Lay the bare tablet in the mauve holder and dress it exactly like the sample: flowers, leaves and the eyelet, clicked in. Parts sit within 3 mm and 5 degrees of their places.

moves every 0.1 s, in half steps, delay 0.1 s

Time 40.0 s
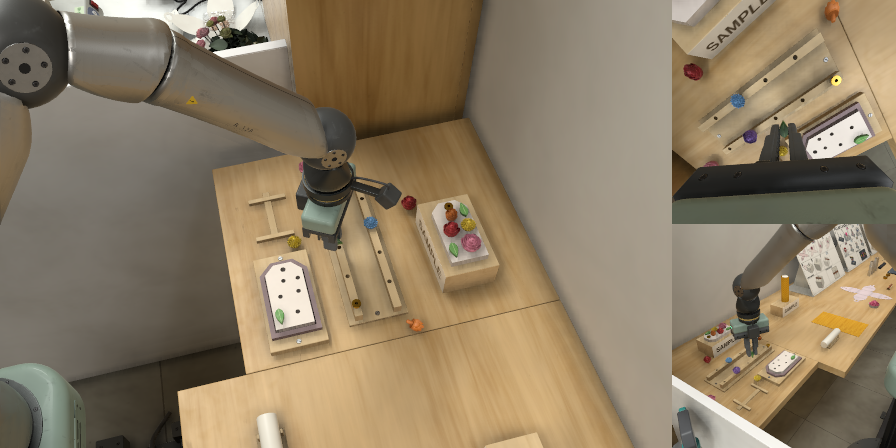C555 R493706388500600500478500402011e429588361

R486498491500434500500
R486496491500434500500
R485498489500434500500
R485498489500434500500
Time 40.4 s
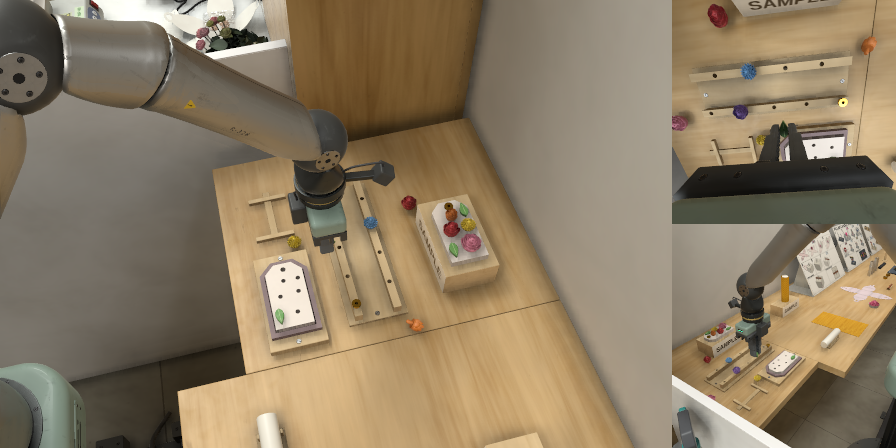C555 R490705386500600500529500404011e431585355

R484500488500434500500
R484500488500434500500
R485500489500434500500
R485500489500434500500
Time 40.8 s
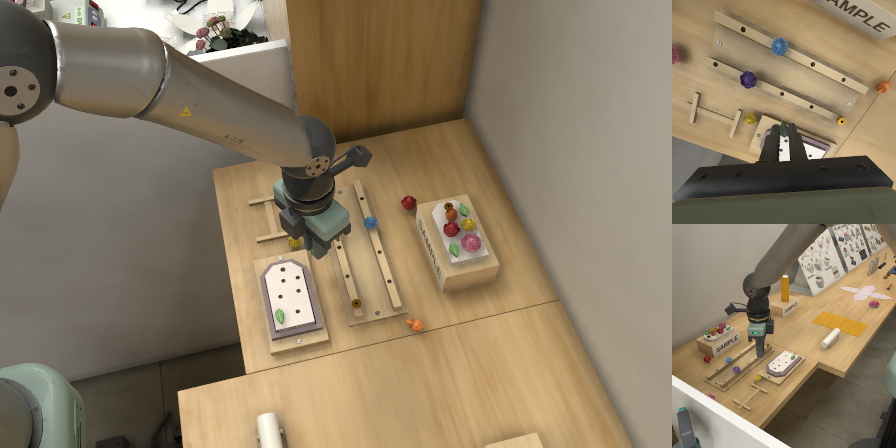C555 R487705383500600500568500427011e431582350

R487502488500434500500
R489502491500434500500
R488502492500434500500
R488502492500434500500
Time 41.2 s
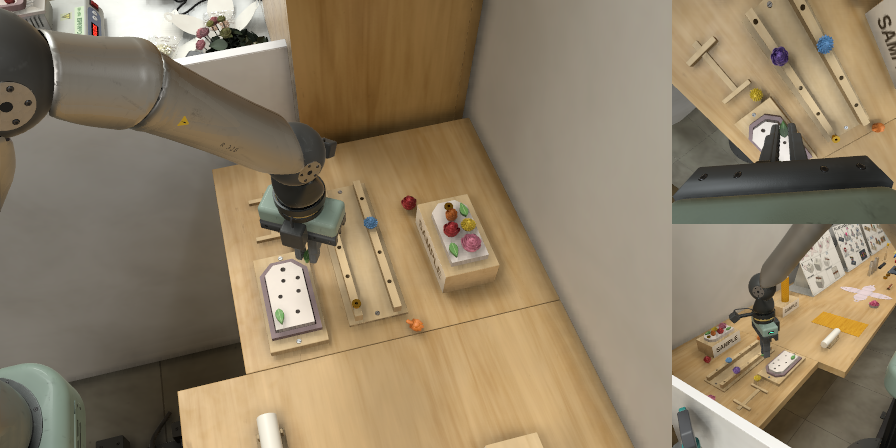C555 R484705381500600500597500476011e433581344

R486504491500442500500
R485508489500452500500
R488516489500472500500
R491524492
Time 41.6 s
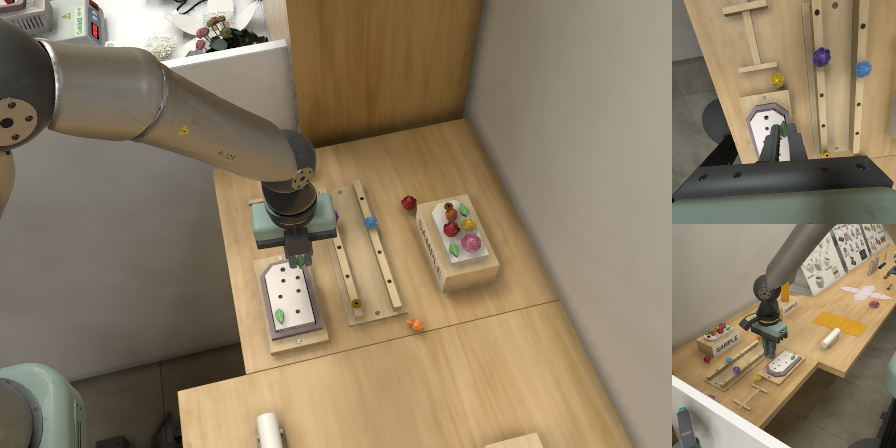C555 R481706379500600500598500521011e434580340

R495516497
hold
hold
hold
